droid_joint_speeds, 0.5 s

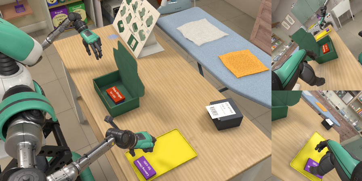R joints 52 109 -58 132 72 -38 34, 406 -367 79, 0 1 -100, 100 8 0, 60, tips 15 9 124, 24 84 125, 6 85 125, -10 40 66, -22 39 59. L joints 27 44 5 109 94 -94 -46, 448 238 137, 7 -25 -97, -27 93 -26, 73, tips 15 -3 124, 24 -91 126, 6 -91 125, -10 -40 66, -22 -39 60. Torso joints 233. Base. Camera 131 -896 1026, 31 63 -71, 88 -47 -3

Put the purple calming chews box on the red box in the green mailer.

[-0.04, 0.11, -0.11, -0.16, 0.28, 0.21, -0.38, 0.37, 0.000, 0.000, 0.000, 0.000, 0.000, 0.000, 0.000, 0.000, 0.000, 0.000, 0.000, 0.000, 0.000, 0.000, 0.000, 0.00, 0.00, 0.00, 0.00, 0.00, 0.00, 0.00, 0.23, 0.000, 0.000, 0.000, 0.000, 0.000, 0.000, 0.000, 0.000, 0.000, 0.000, 0.000, 0.000, 0.000, 0.000, 0.000, 0.000, 0.000, 0.000, 0.000]
